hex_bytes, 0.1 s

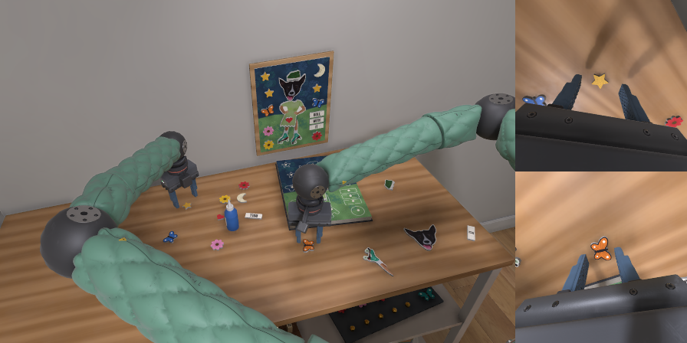R 91 799 682, 0 100 0, -100 0 9, 44. L -289 800 873, 0 100 0, 72 0 70, 62. Base. Camera 835, -4 63 78, 100 7 0

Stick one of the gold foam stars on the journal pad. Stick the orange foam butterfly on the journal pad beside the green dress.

80580183D7F67FB7F29A47F9804842800800800958800800800
